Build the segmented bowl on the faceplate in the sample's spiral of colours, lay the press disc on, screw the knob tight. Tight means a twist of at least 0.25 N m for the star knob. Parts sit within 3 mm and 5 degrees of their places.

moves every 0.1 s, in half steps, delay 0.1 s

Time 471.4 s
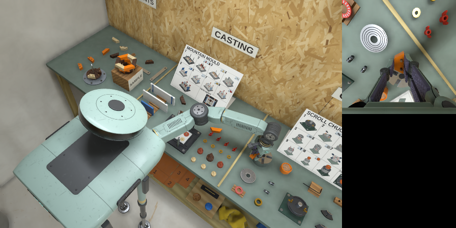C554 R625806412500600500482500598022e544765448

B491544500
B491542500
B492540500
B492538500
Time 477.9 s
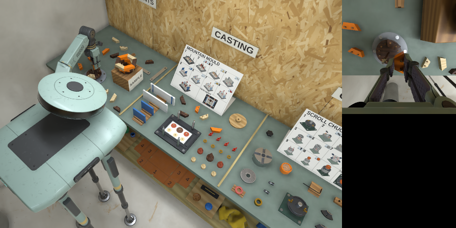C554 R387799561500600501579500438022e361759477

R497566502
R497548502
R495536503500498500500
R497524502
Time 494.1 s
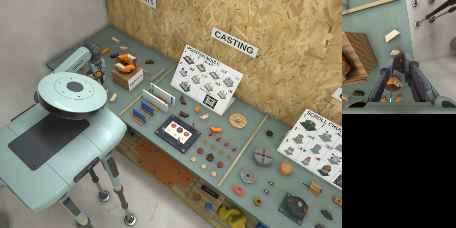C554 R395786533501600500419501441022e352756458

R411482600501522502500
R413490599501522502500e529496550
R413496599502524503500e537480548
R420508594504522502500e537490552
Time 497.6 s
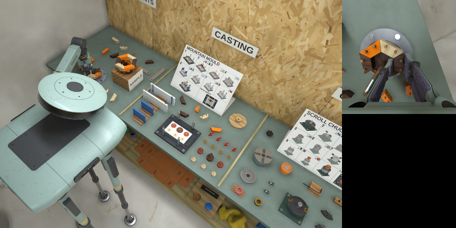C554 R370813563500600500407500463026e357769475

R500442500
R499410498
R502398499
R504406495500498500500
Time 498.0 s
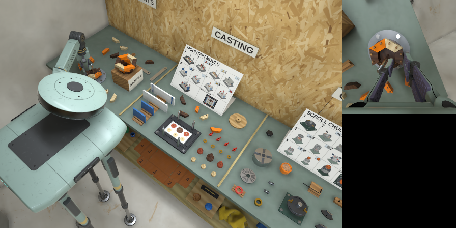C554 R370796563500600500407500463026e360762476

R524424482500490500514
R552444463498476501500
R583462444498466501500
R606474432500456500500
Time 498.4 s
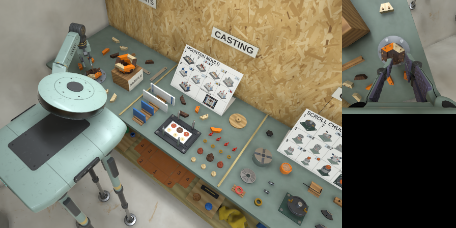C554 R379786557500600500414500450039e361754473

R615482427500452500500e488482470
R622488427499450498500e492494484
R625494428499450498500e498504501
R627498431498450497500e506502510
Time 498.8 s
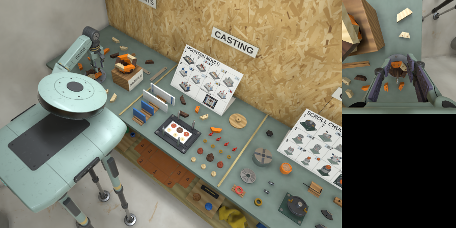C554 R407783540499600501439500421040e359752469

R629500434498450497500e514496519
R628502437499450498500e523498533
R628504442499450498500e532498544
R634504443499448498500e542502556
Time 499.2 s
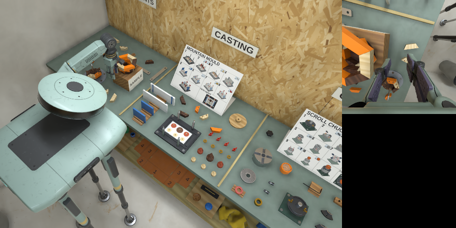C554 R433783527499600501470500404040e363751475

R633504446498448497500e553500563
R634506447499448498500e564498566
R635506452499450498500e576492566
R637506455499450498500e584474556
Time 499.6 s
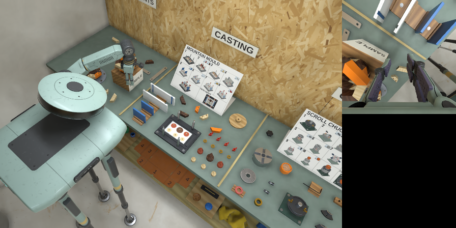C554 R460784517499600500506500400040e377750488

R636508458501450497500e592466546
R634510462501450497500e601484553
R636512465499450498500e613506561
R641512469499448498500e624512560
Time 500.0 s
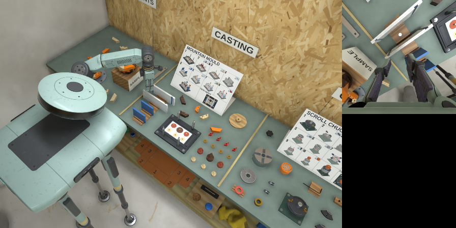C554 R484786510499600500537500407040e398746499

R639514473501450497500e626508544
R641516474501450497500e632510534
R642520478501450497500e635514524
R637524481501450497500e631508510
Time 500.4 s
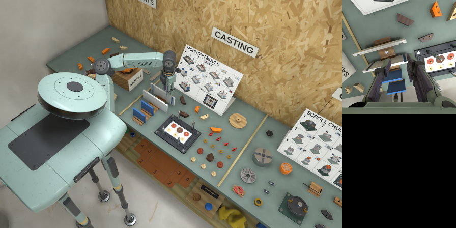C554 R516789504499600500570500429040e425748506

R638528483501450497500e629502495
R635534487502452499500e627504485
R636544491502454499500
R626556495501458497500
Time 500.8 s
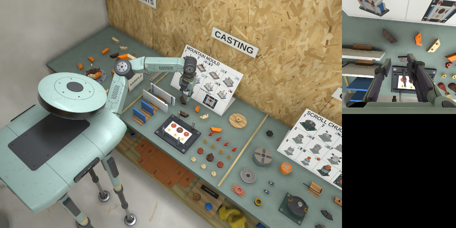C554 R540795501499600499588501452040e452749504

R602566498502464496500
R561568500503478498500
R528560504501490497500
R509552504
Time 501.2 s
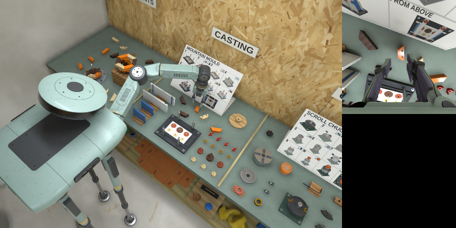C554 R555808500499600500595501468040e466755502

R502540503
R501530502502500499500
R498518501
hold
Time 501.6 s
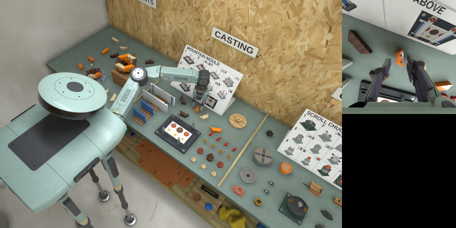C554 R555815501500600500595500469040e465758503

hold
hold
R502510499500498500500
R502520499500496500500
R502530499
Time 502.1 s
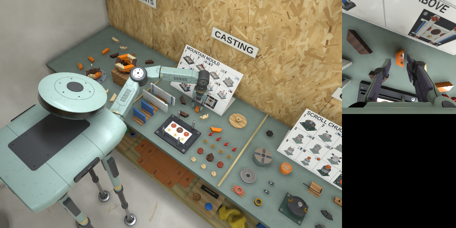C554 R556817501500600500595500470040e465759503

R502532499500498500494
R500526500
R500516500
R500508500
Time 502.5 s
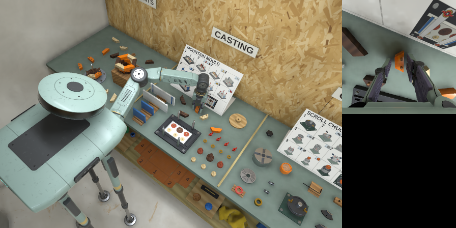C554 R556822501500600500596500471034e465761504

hold
hold
R500500500500500500478
hold
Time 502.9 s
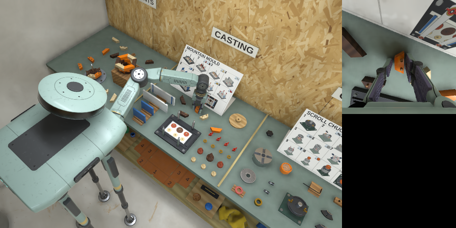C554 R556823501500600500596500471034e465761504

hold
hold
hold
hold
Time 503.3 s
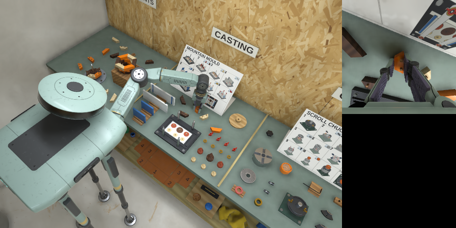C554 R556823501500600500596500471022e465761504

hold
hold
R500484500
R500464500
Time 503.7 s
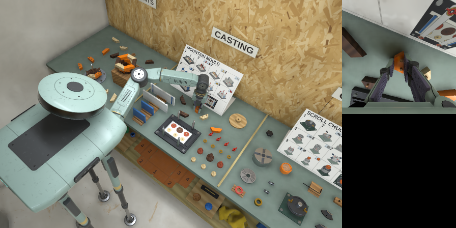C554 R556822501500600500596500471022e465761504

R500428500
R500402500
R498386501
R491384501500496500500
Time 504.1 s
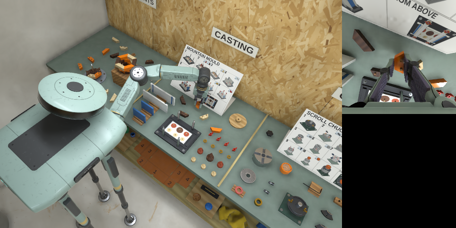C554 R555801501500600500596500471022e466753501

R464398506500484500500
R432412516500472500500e445472510
R398432525498460501500e412482524
R379452533498452501500e391484525
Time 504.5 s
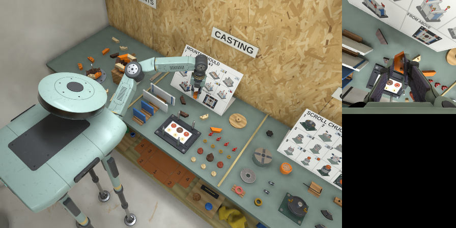C554 R540784504501600500600499493022e455746501

R368464537499446503500e381494524
R365470537499444503500e378498516
R363478540498442501500
R363482540498442501500
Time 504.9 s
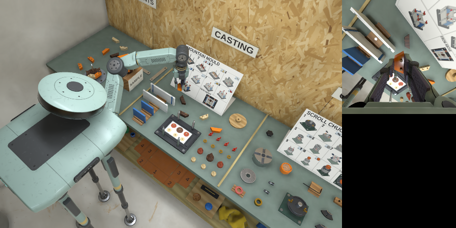C554 R516779511501600501596499527022e429744504

R365486541498444501500
R366488543499444503500
R364490547499442503500
R364492547498442501500e394500462
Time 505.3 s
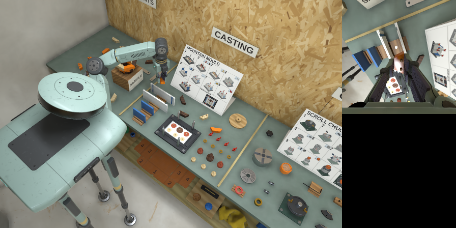C554 R486775521500600501575499566022e405741499

R363494549498442501500e401516465
R363496549498444501500e410532473
R369496551499444503500e421536476
R370496552499444503500e428530472
